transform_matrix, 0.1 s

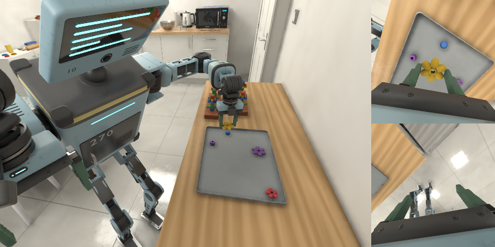R 420 -269 1145, 0 0 -100, 0 -100 0, 110. L 383 426 893, 1 0 -100, 69 72 0, 57. Base. Camera 712 -247 1429, -54 61 -58, 77 64 -5
right matrix: 1.000 0.000 0.000 0.420 0.000 -1.000 0.000 -0.269 0.000 0.000 -1.000 1.145; gripper: 0.110
left matrix: -0.719 0.695 0.006 0.383 0.695 0.719 -0.003 0.426 -0.007 0.002 -1.000 0.893; gripper: 0.057
base: 0.000 0.000 0.000

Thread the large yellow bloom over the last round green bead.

left matrix: -0.688 0.726 0.006 0.349 0.726 0.688 -0.004 0.460 -0.007 0.002 -1.000 0.910; gripper: 0.055
